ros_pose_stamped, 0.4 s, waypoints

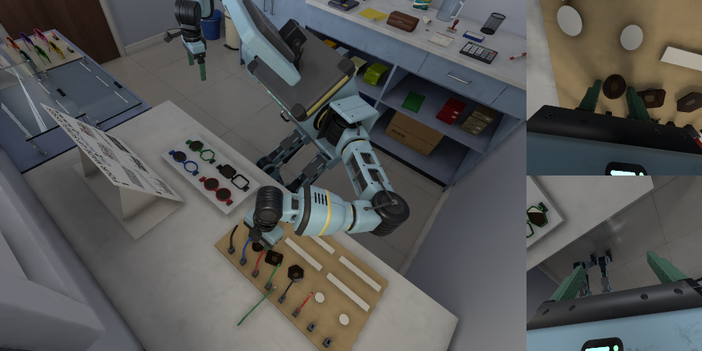R 401 -278 204, 0 0 -100, 0 -100 0, 110. L 507 407 23, 10 4 -99, -28 96 1, 45. Base. Camera 702 662 793, -35 -49 -80, -85 52 6
right_pose: {position: {x: 0.4012, y: -0.2782, z: 0.2041}, orientation: {x: 1.000, y: 0.000, z: 0.000, w: 0.000}}
right_gripper: {position: 0.1100}
left_pose: {position: {x: 0.5073, y: 0.4071, z: 0.0226}, orientation: {x: -0.142, y: 0.988, z: 0.012, w: 0.052}}
left_gripper: {position: 0.0451}
base: {forward: 0.0000, left: 0.0000, turn_left: 0.000}

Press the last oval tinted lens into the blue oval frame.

right_pose: {position: {x: 0.4013, y: -0.2783, z: 0.2039}, orientation: {x: 1.000, y: 0.000, z: 0.000, w: 0.000}}
left_gripper: {position: 0.0351}
